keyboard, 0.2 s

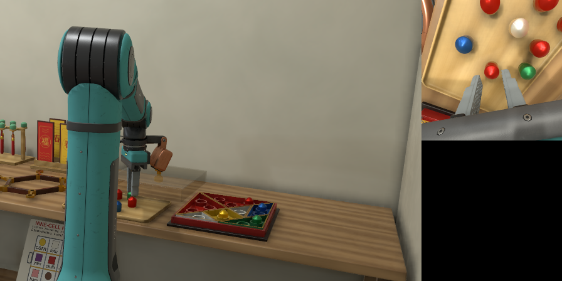R -201 412 1384, 0 100 0, -42 0 91, 31. Camera 468, 1 18 98, 100 -7 0

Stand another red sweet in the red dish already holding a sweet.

> d1 f5 s1
